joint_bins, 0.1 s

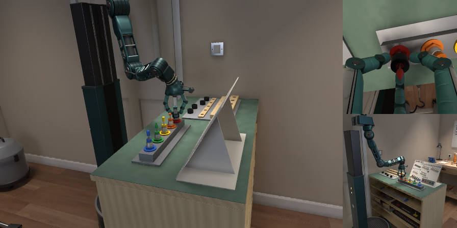R joints 31 13 93 40 -99 105, 440 -137 949, 0 -1 -100, -60 -80 1, 40, tips 0 -28 152, 24 14 152, -24 14 152. Torso joints 831. Base. Camera 905 -1141 1332, -41 85 -33, 91 42 -7

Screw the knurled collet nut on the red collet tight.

127 133 120 127 113 107 70 128 128 128 128 128 128 128 128 128 128 128 128 128
